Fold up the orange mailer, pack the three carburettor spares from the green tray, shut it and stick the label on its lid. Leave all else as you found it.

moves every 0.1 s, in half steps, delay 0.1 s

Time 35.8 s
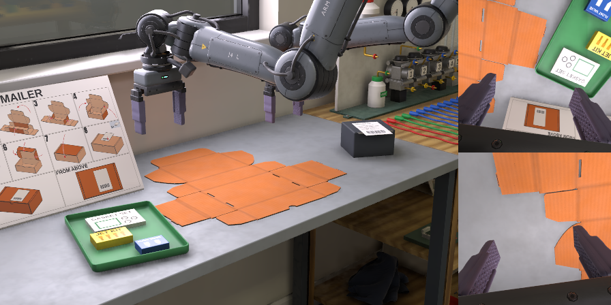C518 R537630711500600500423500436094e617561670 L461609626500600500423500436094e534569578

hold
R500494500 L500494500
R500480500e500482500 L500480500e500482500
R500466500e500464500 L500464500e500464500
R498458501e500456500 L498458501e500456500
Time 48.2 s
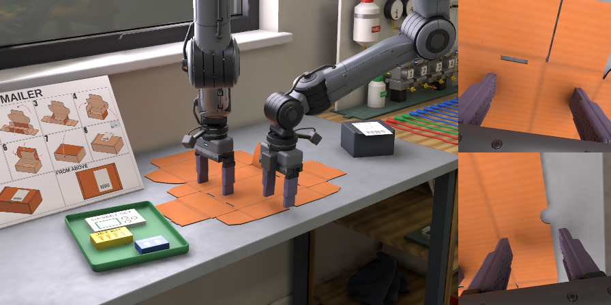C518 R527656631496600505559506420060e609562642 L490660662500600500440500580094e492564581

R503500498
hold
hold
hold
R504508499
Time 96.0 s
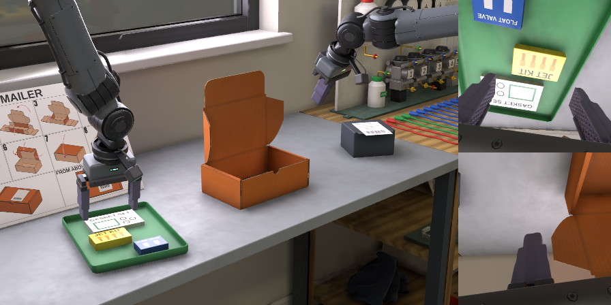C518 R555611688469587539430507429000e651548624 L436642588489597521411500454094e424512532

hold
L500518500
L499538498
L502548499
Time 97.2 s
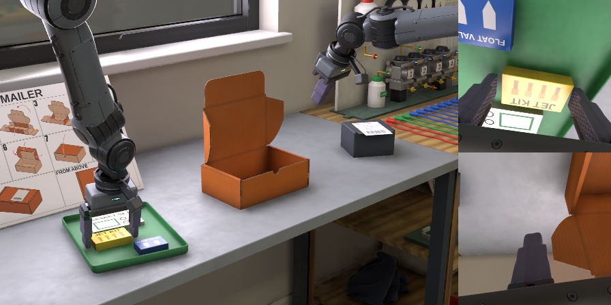C518 R555611688469587539430507429000e651548624 L436658588489597521411500454091e432525533

hold
L500500500500500500497
hold
L500500500500500500497
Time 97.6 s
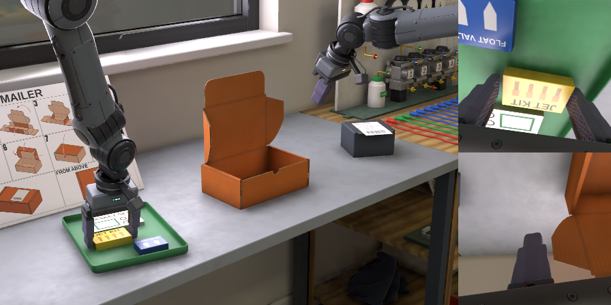C518 R555611688469587539430507429000e651548624 L436658588489597521411500454085e432525533

L500500500
L500500500500500500497
hold
L500500500500500500497
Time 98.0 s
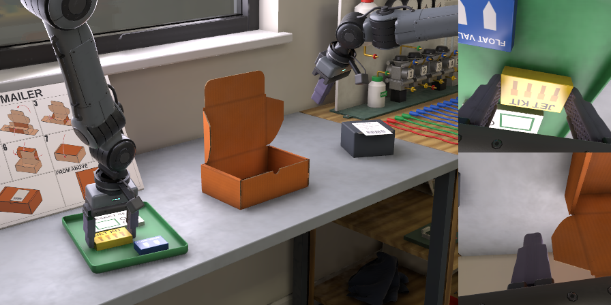C518 R555611688469587539430507429000e651548624 L436658588489597521411500454079e432525533

hold
L500496500500500500497
L500474500e481476501
L500450500
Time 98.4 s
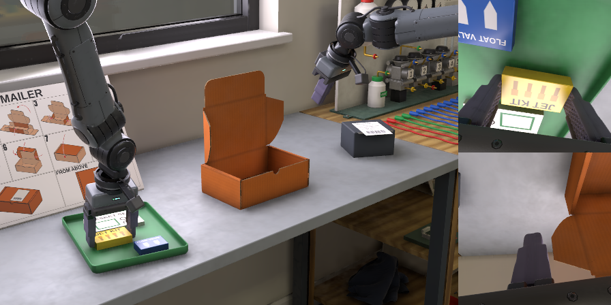C518 R555611688469587539430507429000e651548624 L436657588489597521411500454077e432525533

L505436504
L519434511500498500500
L538450525500496500500
L558470536499494498500
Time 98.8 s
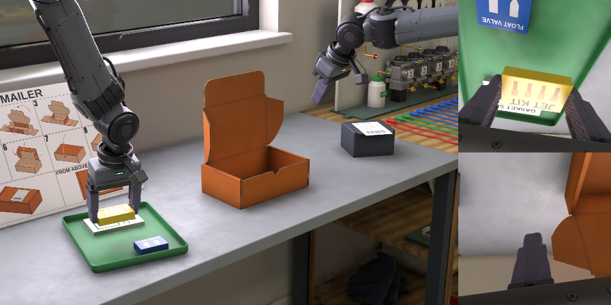C518 R555611688469587539430507429000e651548624 L439643590488597521412500453077e426515532

L576482548499492498500
L583484555500492500500
L588486556499492498500
L590488555499492498500
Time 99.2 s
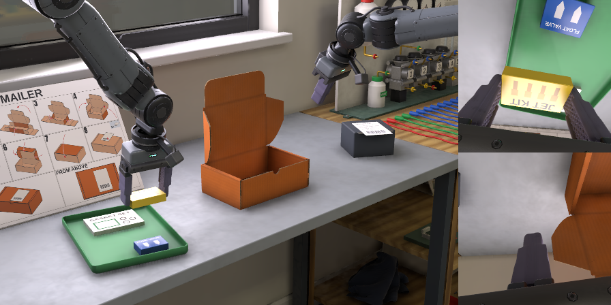C518 R555611688469587539430507429000e651548624 L456639600488597520414500448077e430521532

L588488556499492498500
L587488555499490498500e544564523
L585488559500492500500e546564532
L583490562500492500500e548562543
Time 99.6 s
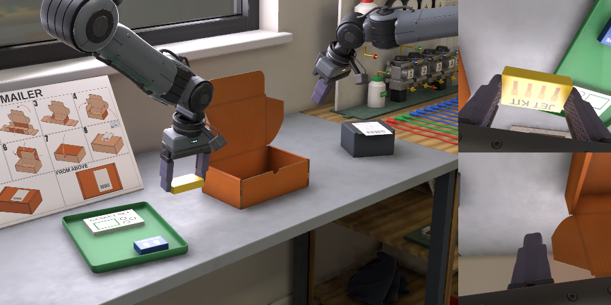C518 R555612688469587539430507429000e651549624 L476636612488598518418500442077e439535535

L581492566499494498500e547560553
L575494572500496500500e544558562
L568496580501496502500e543554572
L563498583e546548575
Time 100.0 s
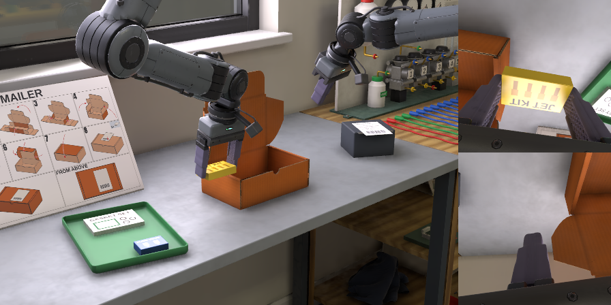C518 R555611688469587539430507429000e651549624 L493635627487598517421500439077e450548546

L558500586e548542579
L555504589
L551504591503500501500
L551502591
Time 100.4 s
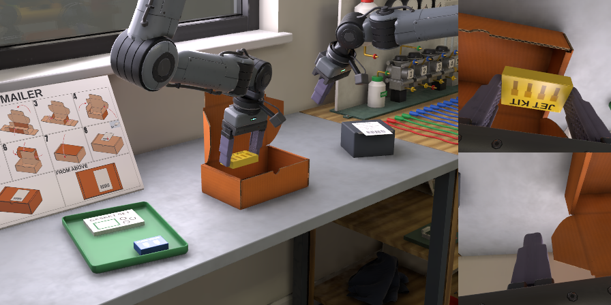C518 R555611688469587539430507429000e651549624 L506635646486598517421500438077e461558564

L551502591
L550502589503500501500
L539502573
L527502552
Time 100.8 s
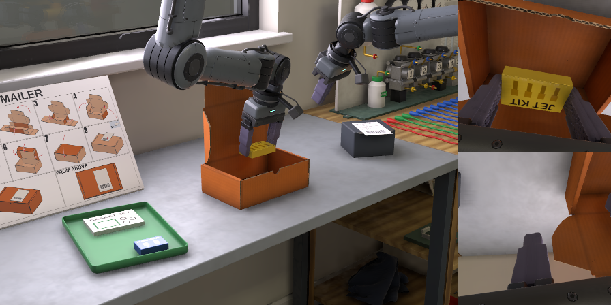C518 R555611688469587539430507429000e651549624 L517636666485597519421500438077e473562581

L515502526
hold
hold
L499500498
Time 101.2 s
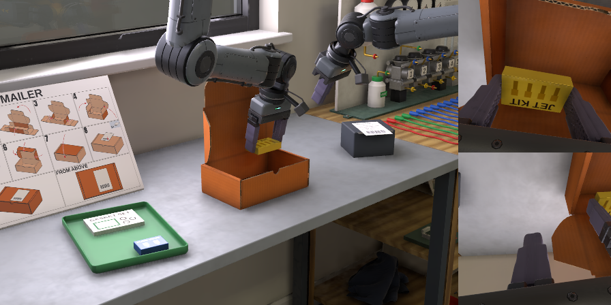C518 R555611688469587539430507429000e651549624 L520636671485597519421500438077e478562588

L500502500
L500518500500498500500
L500536500
L501556502
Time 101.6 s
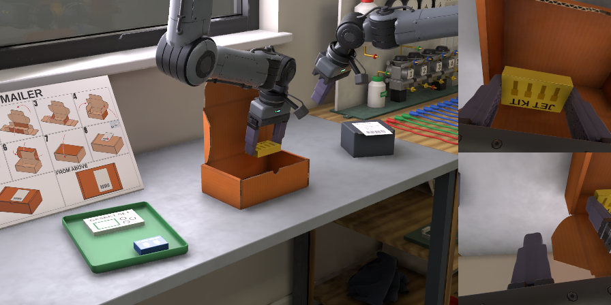C518 R555611688469587539430507429000e651549624 L520639671485597519422500438077e479562588

L501568502
L500564500
L500550500500500500508
L500540500
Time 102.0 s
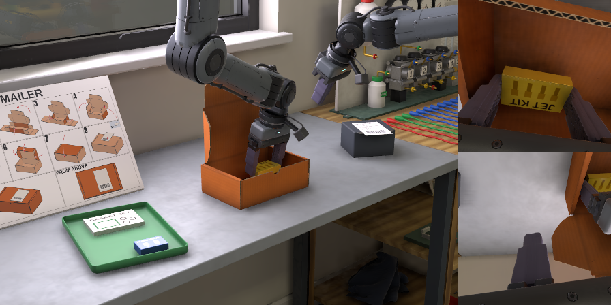C518 R555611688469587539430507429000e651549624 L520653671485597519422500438077e483562591

L500530500
L499516498
hold
L502500499
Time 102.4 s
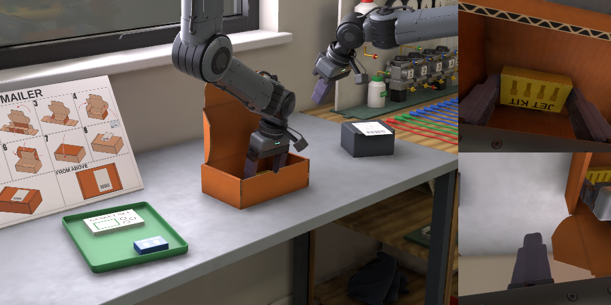C518 R555611688469587539430507429000e651549624 L520658671485597519422500438085e486562593

hold
hold
hold
L500474500
L500446500
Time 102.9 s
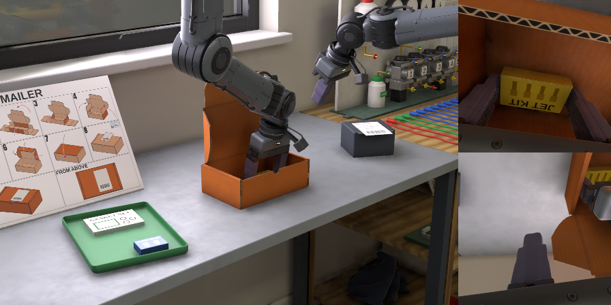C518 R555611688469587539430507429000e651549624 L520658671485597519422500438085e486562593

L498424501e467500483
L497414499
L492426491
L487450477498500501485
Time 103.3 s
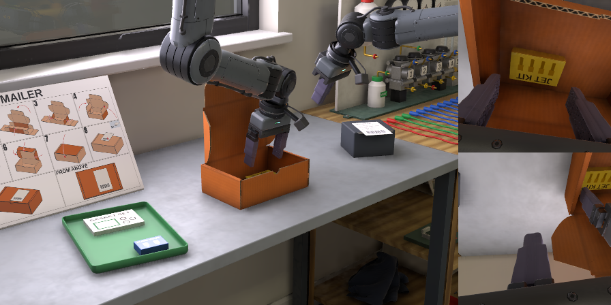C518 R555611688469587539430507429000e651548624 L520642671485597519422501438085e479562589

L476474453
L463490434
L453498416499500498500
L450498411
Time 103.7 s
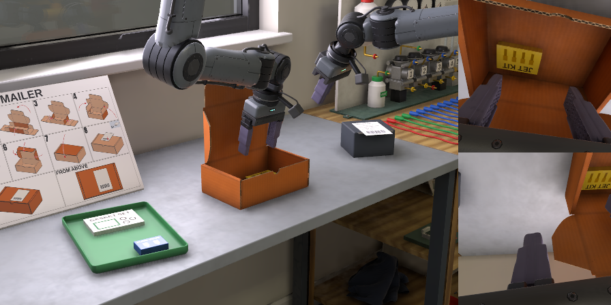C518 R555611688469587539430507429000e651548624 L516635664485597519422500438079e471562580

L448498408497500499500
L449498409497500499500
L449498409
L447500410497502499505
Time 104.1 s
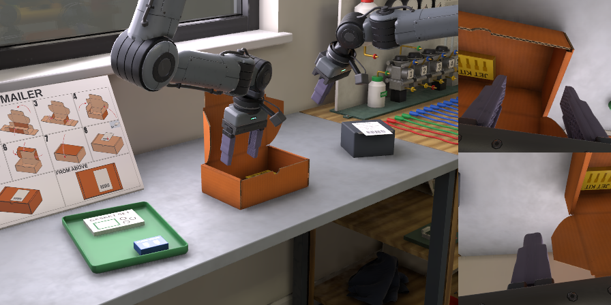C518 R555611688469587539430507429000e651548624 L503634642486598517422500438070e460557561

L445502411496502498500e464458418
L445506411495504496500e471454418
L442508414493506497500e478450421
L440510415492508496500e483448427
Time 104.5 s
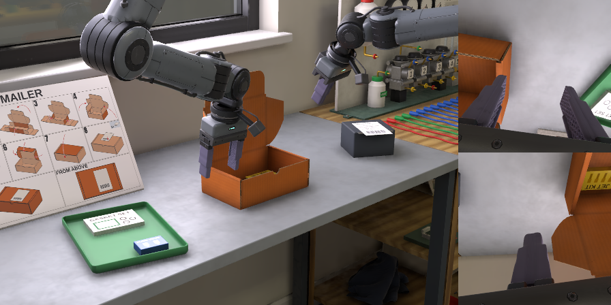C518 R555611688469587539430507429000e651549624 L491635622488598515421500439072e451548543

L440514418491508494500e480448438
L437516417491510494500
L435516418491510494500
L435516418489510495500
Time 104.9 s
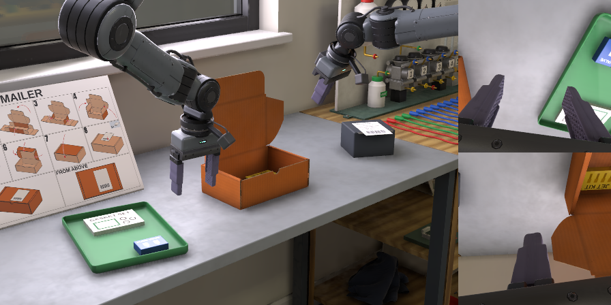C518 R555611688469587539430507429000e651548624 L477637604493599510417500445075e446536530

L437516420489510495500
L440516422490510492500
L449514435491510494500
L463510452495508496500
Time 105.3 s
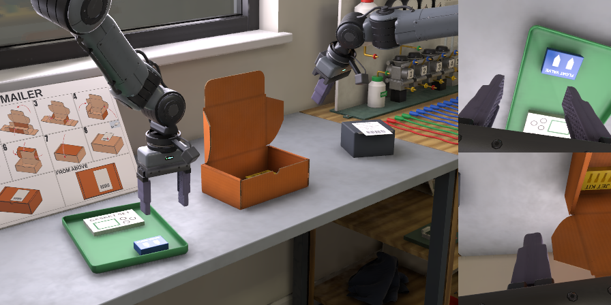C518 R555611688469587539430507429000e651548624 L463641586498600503413500452075e438525525

L482506476
L494502492
hold
hold
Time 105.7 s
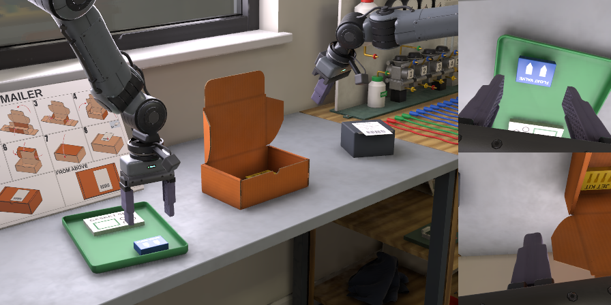C518 R555611688469587539430507429000e651548624 L458642579500600501411500455075e435520525

L500518500
L500540500
L503552501
L500552500
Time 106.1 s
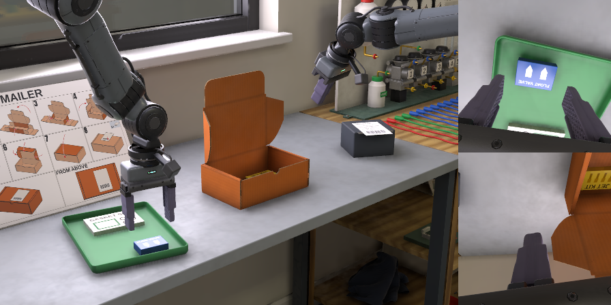C518 R555611688469587539430507429000e651548624 L458647579500600500411500455075e437524525

L499546498498498501500
L500538500500498500497e512526514
L501524502500500500500
L500508500
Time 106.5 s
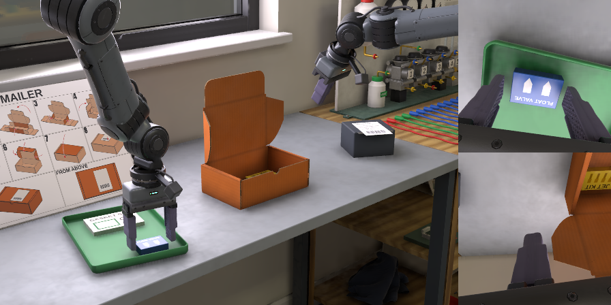C518 R555611688469587539430507429000e651548624 L458657579500600500411500454075e442531528

L500502500
L499502498
L500502500500500500497
hold
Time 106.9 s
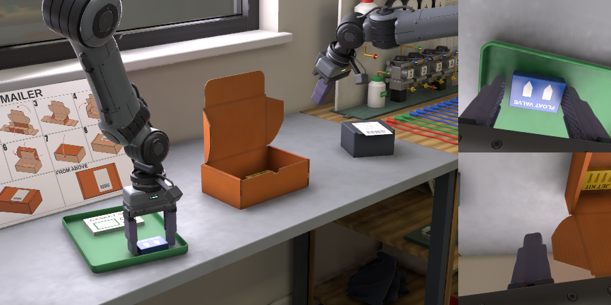C518 R555611688469587539430507429000e651548624 L458658579500600500411500454072e442532528

L500500500500500500497
hold
L500500500500500500497
L500500500
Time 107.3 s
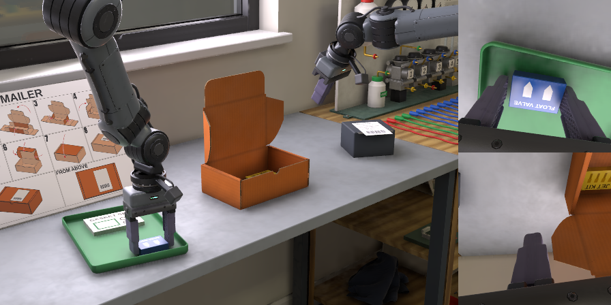C518 R555611688469587539430507429000e651548624 L458658579500600500411500454066e442532528

L500500500500500500497
hold
L500500500500500500497
L500496500
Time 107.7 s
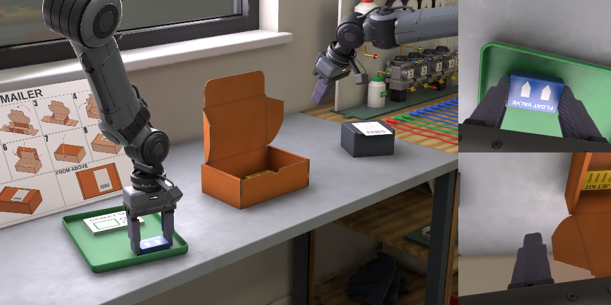C518 R555611688469587539430507429000e651548624 L458659579500600500411500454060e442532528

L500474500
L500450500
L504436507
L512434518500498500500
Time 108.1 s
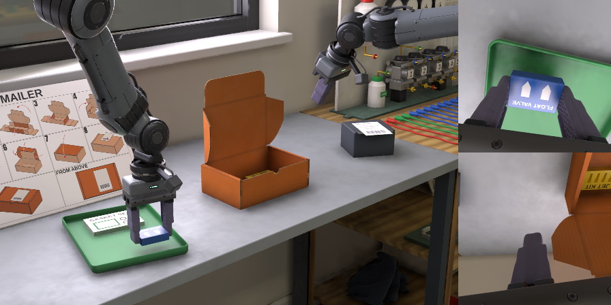C518 R555611688469587539430507429000e651548624 L458651579500600500411500454059e439528527

L527448537498494501500
L543466553498492504500
L557478570498490504500
L561482577496490505500
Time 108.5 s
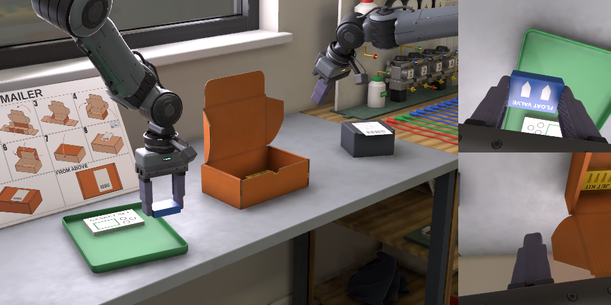C518 R555611688469587539430507429000e651548624 L466641589498600499413498450059e439527527

L560484582496490505500
L563484583496490505500
L563484580498490504500
L563486580498490504500
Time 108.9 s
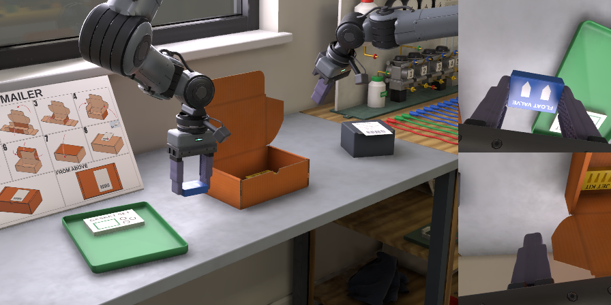C518 R555611688469587539430507429000e651548624 L480637606495600496418493444059e453544534

L565490579497492502500
L567492582498494501500
L568494580500496500500
L568498580502496499500
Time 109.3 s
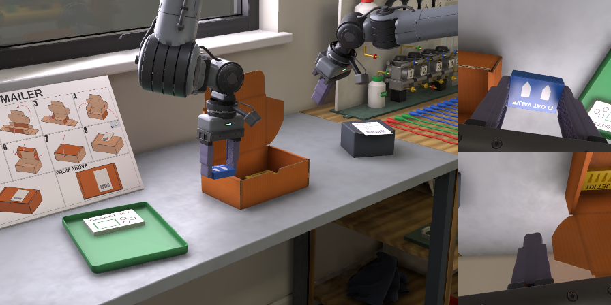C518 R555611688469587539430507429000e651548624 L495635624493600494421491439059e473558547

L570502579503498498500
L568504577505500497500
L570504576504500495500e517512583
L570504576504500495500
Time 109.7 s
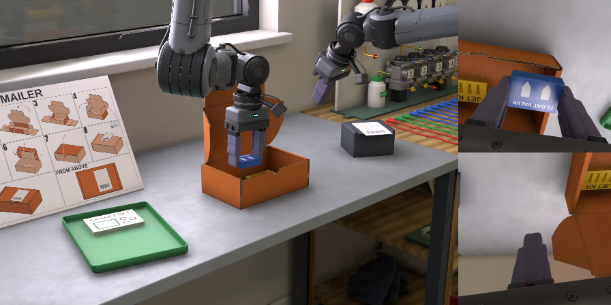C518 R555611688469587539430507429000e651548624 L510635641495600497422494438059e480563563

L570504579504500495500
L568506572504500495500
L557504560504500495500
L540502545
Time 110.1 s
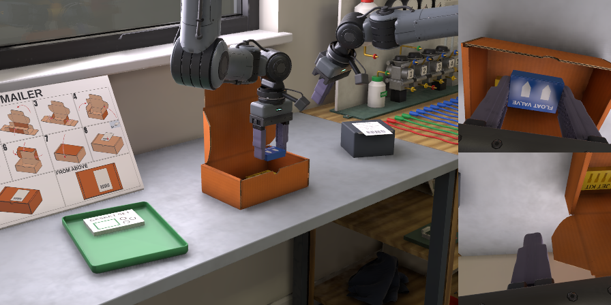C518 R555611688469587539430507429000e651548624 L526636657499600499422498438059e485563582

L520502523
L507500507502500499500
hold
hold
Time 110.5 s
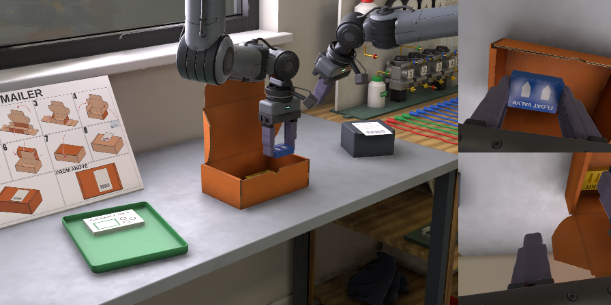C518 R555611688469587539430507429000e651548624 L530637662500600500422500438059e487563589

L500518500
L500538500
L500556500
L500568500
